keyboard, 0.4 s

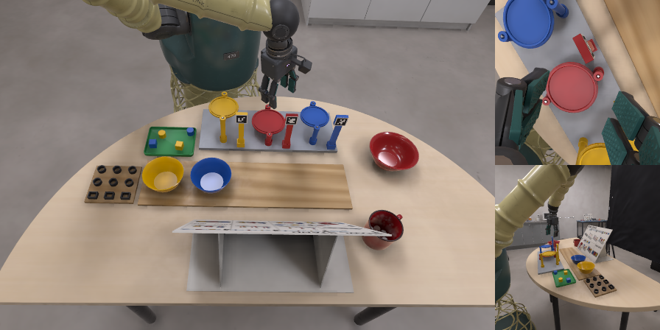R 109 601 687, 11 99 12, -71 16 -69, 67. Camera 827, 3 81 58, 100 -4 0

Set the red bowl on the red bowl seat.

> d92 f4 s30 i4 q2 l4 x22
